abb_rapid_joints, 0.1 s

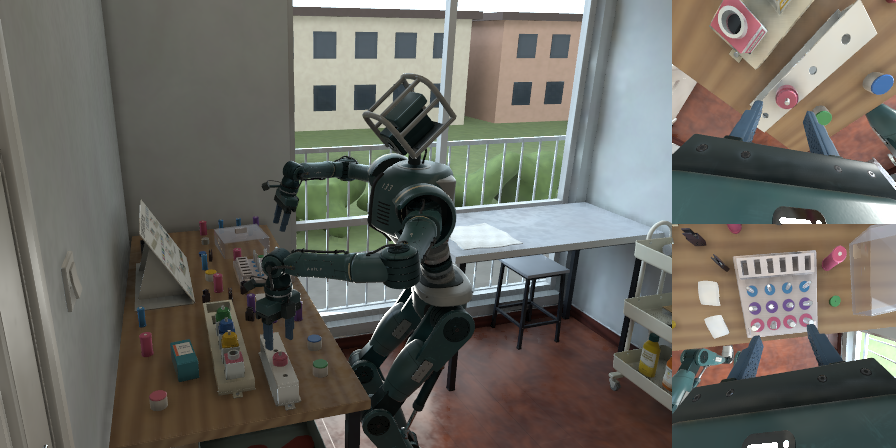R joints 72 69 -67 118 -105 90 26, 444 -318 200, 26 -4 -96, 33 -94 13, 62. L joints 84 70 -91 98 87 -83 -18, 447 388 131, 0 0 -100, -73 -68 0, 58. Torso joints 373. Base. Camera 431 1626 853, -9 -94 -32, -100 10 1
T_ROB_R: MoveAbsJ [72.4,69.3,-67.0,117.7,-105.0,89.8,26.0], vmax, fine, tool0;
T_ROB_R: g_MoveTo 62.3;
T_ROB_L: MoveAbsJ [83.6,69.7,-90.9,98.1,86.8,-83.4,-18.3], vmax, fine, tool0;
T_ROB_L: g_MoveTo 57.9;
Set_torso [373.0];
Set_base [0.0,0.0,0.0];

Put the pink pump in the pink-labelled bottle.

T_ROB_L: MoveAbsJ [81.4,68.9,-91.4,97.3,86.1,-80.9,-17.6], vmax, fine, tool0;
